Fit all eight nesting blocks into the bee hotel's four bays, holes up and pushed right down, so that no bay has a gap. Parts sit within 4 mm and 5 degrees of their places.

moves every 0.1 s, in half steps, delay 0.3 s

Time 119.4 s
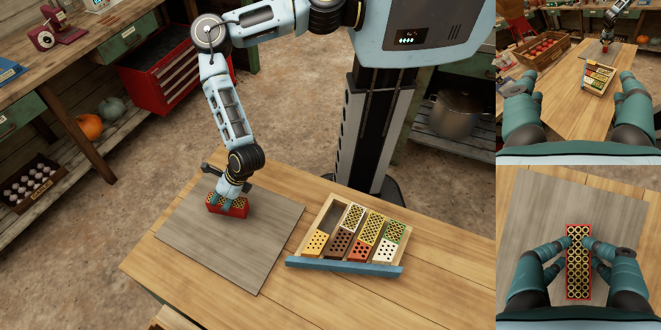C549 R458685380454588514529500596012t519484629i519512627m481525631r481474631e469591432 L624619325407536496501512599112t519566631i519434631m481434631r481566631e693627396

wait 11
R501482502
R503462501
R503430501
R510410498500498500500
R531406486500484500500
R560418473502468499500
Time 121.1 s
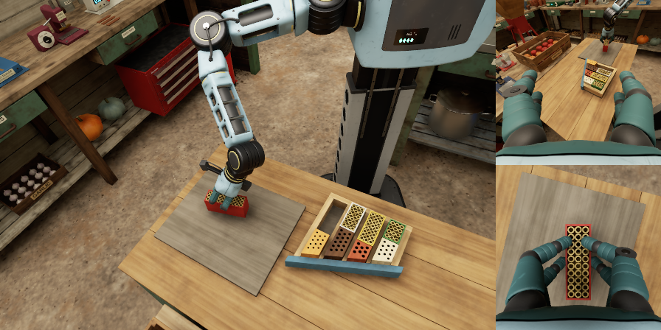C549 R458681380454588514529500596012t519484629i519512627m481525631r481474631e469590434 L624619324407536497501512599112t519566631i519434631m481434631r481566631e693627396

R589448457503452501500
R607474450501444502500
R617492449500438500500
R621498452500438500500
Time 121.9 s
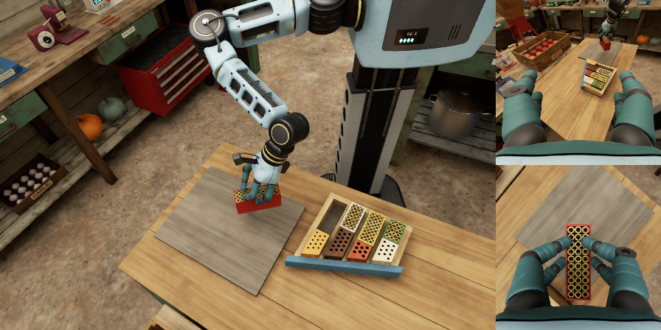C549 R485664367453588491480500598012t519484629i519512627m481525631r481474631e469589432 L624619324407536497501512599112t519566631i519434631m481434631r481566631e693627396

R626500477500442500500
R626500482499442498500
R617502487499444498500
R603506490499446498500
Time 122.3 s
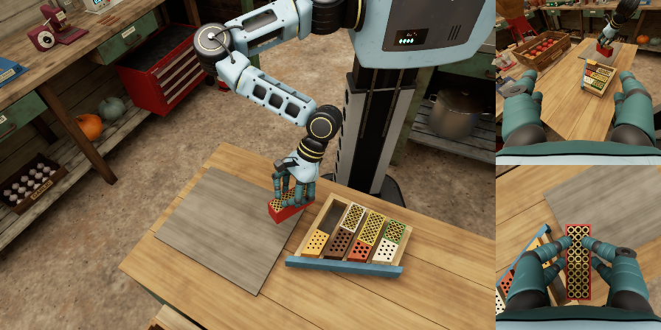C549 R508664361459588474446500584012t519484629i519512627m481525631r481474631e471592421 L624619324407536496501512599112t519566631i519434631m481434631r481566631e693627396

R577514494499462498500
R552520497
R528520500
R511516502
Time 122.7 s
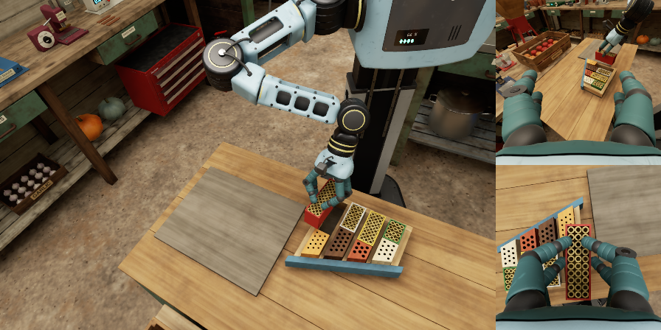C549 R528665358470588462421500561012t519484629i519512627m481525631r481474631e476595409 L624619324407536496501512599112t519566631i519434631m481434631r481566631e693627396

hold
R499504503
hold
hold
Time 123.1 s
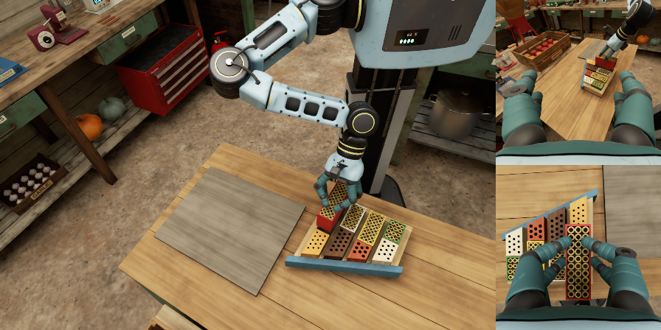C549 R533669358473588461418500557012t519484629i519512627m481525631r481474631e479598405 L624619324407536496501512599112t519566631i519434631m481434631r481566631e693627396

hold
hold
R501498502
hold
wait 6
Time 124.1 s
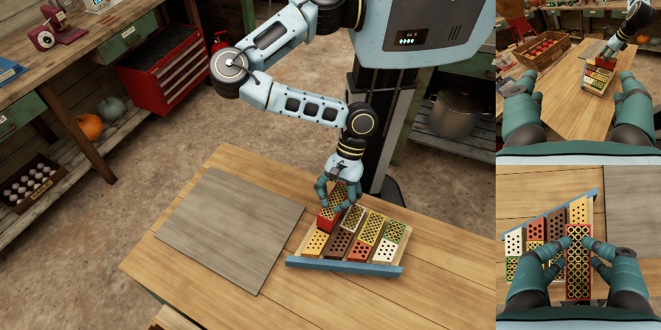C549 R533669358473588461418500557012t519484629i519512627m481525631r481474631e479598405 L624619324407536496501512599112t519566631i519434631m481434631r481566631e693627396

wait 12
R499504503
R499512503502498499500
R499518503
R499522503
R497524499
R497524497
R497524499e506504493
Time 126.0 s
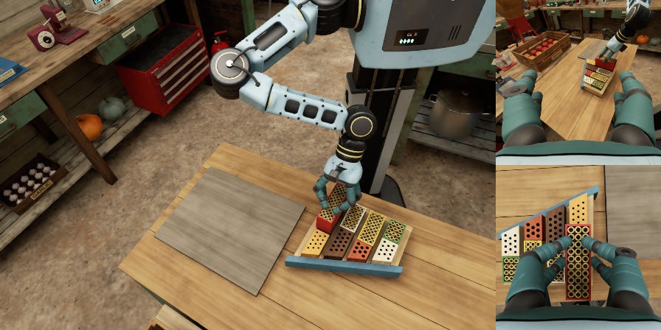C549 R533671358473588461418500557012t519484629i519512627m481525631r481474631e479599405 L624619324407536496501512599112t519566631i519434631m481434631r481566631e693627396

R501526502e507504491
R501528504
R501528504
R501520504
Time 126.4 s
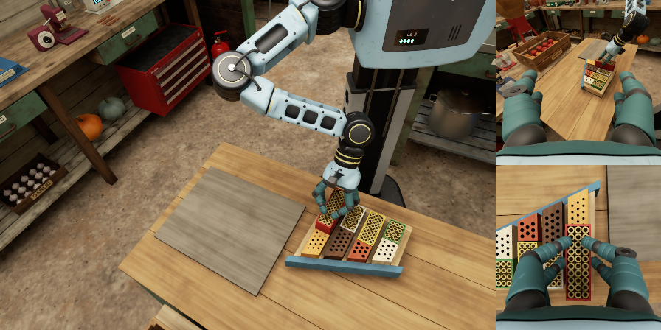C549 R532676357473588461418500557012t519484629i519512627m481525631r481474631e480600405 L624619324407536496501512599112t519566631i519434631m481434631r481566631e693627396

R501510502
hold
hold
hold
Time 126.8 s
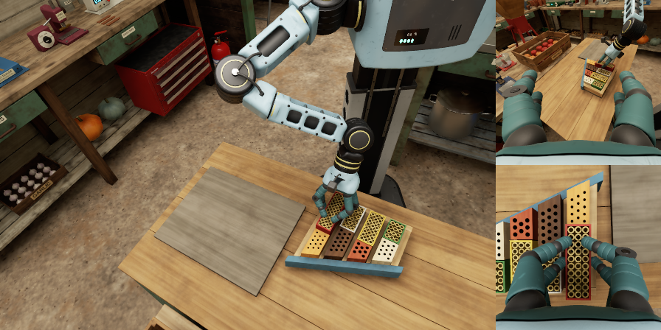C549 R533681357473588461418500557012t519484629i519512627m481525631r481474631e481602403 L624619324407536496501512599112t519566631i519434631m481434631r481566631e693627396

hold
hold
R499500503
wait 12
Rt500497501i500503501m500488497r500512497
Rt500491502i500511503m500497499r500504499
Rt500487502i500517504m500504500r500497500
Rt500489501i500516503m500505500r500495500
Rt500493501m500505500r500495500
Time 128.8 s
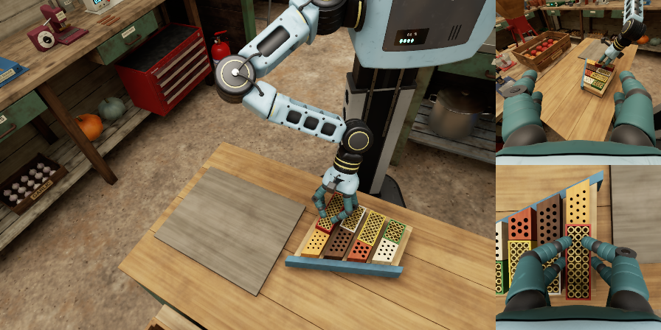C549 R532681357473588461418500557012t519483629i519512627m481525631r481474631e481602404 L624619324407536496501512599112t519566631i519434631m481434631r481566631e693627396

Rr500497500
Rm500501500
hold
hold
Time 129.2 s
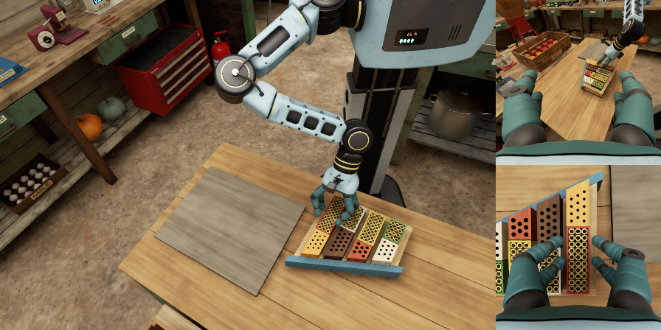C549 R532681357473588461418500557041t519471631i519528631m481529631r481470631e481602404 L624619324407536496501512599112t519566631i519434631m481434631r481566631e693627396

R501496502t500510500i500491500m500491500r500509500
Rt500512500i500488500m500488500r500512500
R501494502t500512500i500488500m500488500r500512500
Rt500502500i500497500m500498500r500502500
Rt500506498i500492498m500492498r500508498
R499500503t500502500i500499500m500499500r500501500
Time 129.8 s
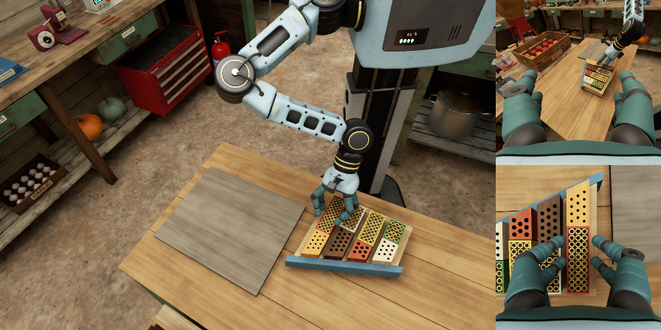C549 R532681357473588461418500557032t519476631i519524631m481525631r481475631e481602404 L624619324407536496501512599112t519566631i519434631m481434631r481566631e693627396

Rt500506498i500492498m500492498r500508498
R499502503t500500501i500500501m500499501r500501501
R501504502t500502499i500496499m500496499r500504499
R501506502t500498501i500502501m500502501r500498501
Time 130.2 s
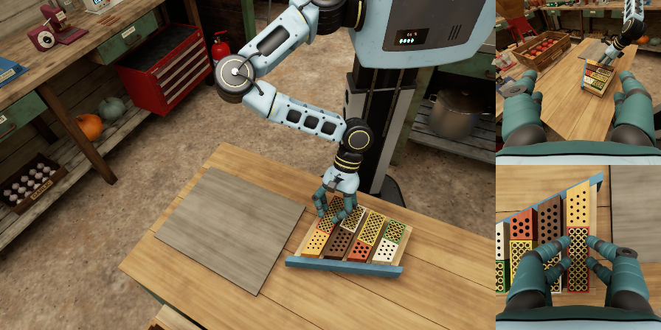C549 R532680358473588461418500557017t519483630i519516630m481518630r481482630e481602404 L624619324407536496501512599112t519566631i519434631m481434631r481566631e693627396

R501508502t500499501m500501501r500499501
R501506502t500499501
hold
hold
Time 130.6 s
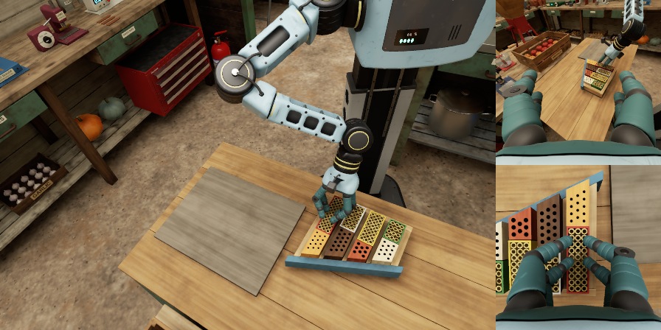C549 R532681358473588461418500557013t519485630i519514630m481515630r481485630e481602404 L624619324407536496501512599112t519566631i519434631m481434631r481566631e693627396

hold
R499492503t500488500i500512500m500514501r500485501
R499476503t500476500i500524500m500530500r500469500
R498450501t500475500i500526500m500533499r500466499
R501428502m500519499r500481499
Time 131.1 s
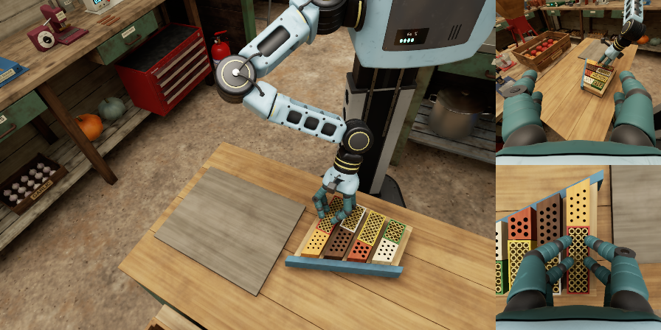C549 R533681357473588461418500557016t519484631i519516631m481516631r481485631e481602403 L624619325407536496501512599112t519566631i519434631m481434631r481566631e693627396

R501406502m500506499r500494499
R501394502i500504500m500499500
R500396500r500502500
R500408500
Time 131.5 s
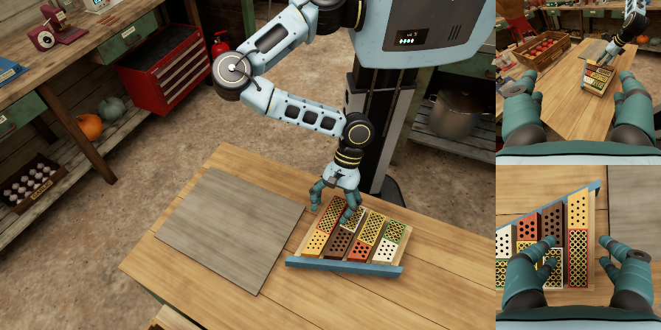C549 R532674357474588461418500557064t519459632i519539631m481544631r481455631e480600405 L624619324407536497501512599112t519566631i519434631m481434631r481566631e693627396

R501430502
R501450502
R501472502
R500486500
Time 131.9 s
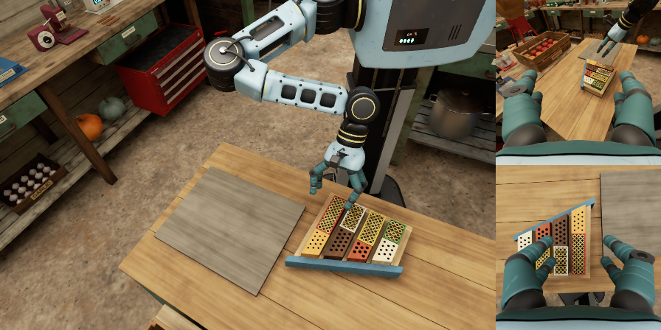C549 R533656357474588461418501557070t519457631i519543631m481543631r481456631e477593407 L624619325407536497501512599112t519566631i519434631m481434631r481566631e693627396

hold
hold
hold
hold
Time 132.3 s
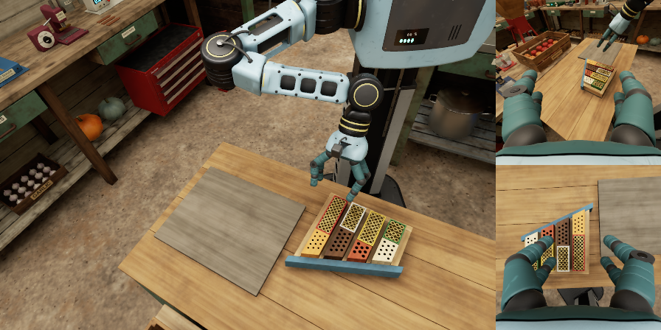C549 R533650357474588461418500557070t519457631i519543631m481543631r481457631e477591407 L624619325407536497501512599112t519566631i519434631m481434631r481566631e693627396

hold
hold
hold
hold
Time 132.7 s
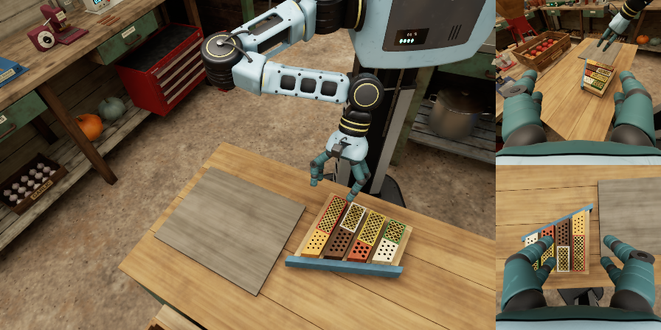C549 R533650357473588461418500557070t519457631i519543631m481543631r481457631e477591407 L624619324407536496501512599112t519566631i519434631m481434631r481566631e693627396

hold
hold
hold
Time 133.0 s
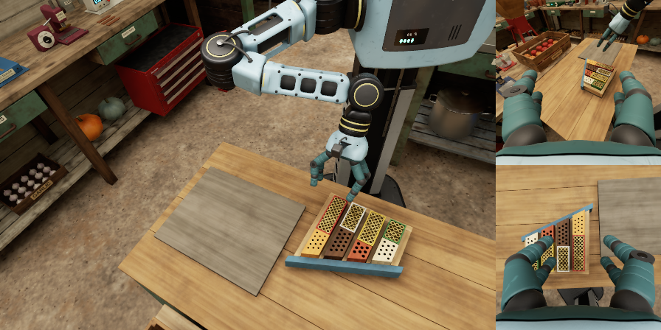C549 R533650357473588461418500557070t519457631i519543631m481543631r481457631e477591407 L624619324407536496501512599112t519566631i519434631m481434631r481566631e693627396

hold
R499498503
done
